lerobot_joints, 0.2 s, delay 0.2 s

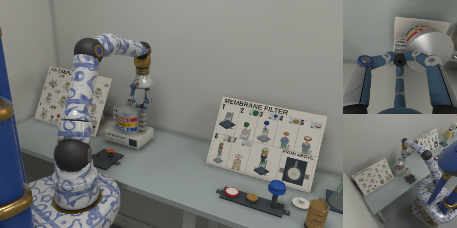R joints -39 29 -29 79 14 75 -69, 540 170 197, 1 1 -100, 20 98 1, 22, tips 0 -19 146, 16 9 145, -17 10 145. Torso joints 436. Base. Camera -411 -763 724, 72 58 -39, 64 -77 4
{"j1.pos": -38.8, "j2.pos": 29.2, "j3.pos": -29.0, "j4.pos": 78.7, "j5.pos": 14.4, "j6.pos": 74.9, "j7.pos": -69.3, "grip.pos": 15, "thumb_x.pos": 0.0, "thumb_y.pos": -18.6, "thumb_z.pos": 145.6, "index_x.pos": 16.4, "index_y.pos": 9.1, "index_z.pos": 145.5, "middle_x.pos": -17.0, "middle_y.pos": 9.6, "middle_z.pos": 145.4, "t1.pos": 435.9, "forward.pos": 0.0, "left.pos": 0.0, "turn_left.pos": 0.0}

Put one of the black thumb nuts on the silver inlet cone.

{"j1.pos": -45.2, "j2.pos": 31.6, "j3.pos": -39.7, "j4.pos": 78.5, "j5.pos": 20.4, "j6.pos": 76.6, "j7.pos": -21.8, "grip.pos": 5, "thumb_x.pos": 0.0, "thumb_y.pos": -8.3, "thumb_z.pos": 141.0, "index_x.pos": 3.7, "index_y.pos": 1.4, "index_z.pos": 139.3, "middle_x.pos": -3.2, "middle_y.pos": 1.5, "middle_z.pos": 138.0, "t1.pos": 436.3, "forward.pos": 0.0, "left.pos": 0.1, "turn_left.pos": 0.0}
